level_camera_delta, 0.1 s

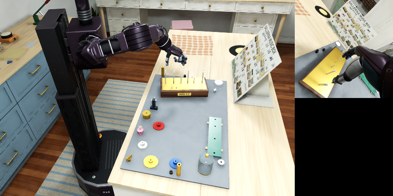R 113 642 1046, 0 100 0, 100 0 4, 67, tips 13 -1 105, 20 77 106, 5 80 105, -8 34 57, -18 33 51. Base. Camera 1704, -3 64 77, 100 5 0

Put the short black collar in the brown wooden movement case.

R506506457500511500481t500511500i500489500m500488500r500500499l500500500 B500500500
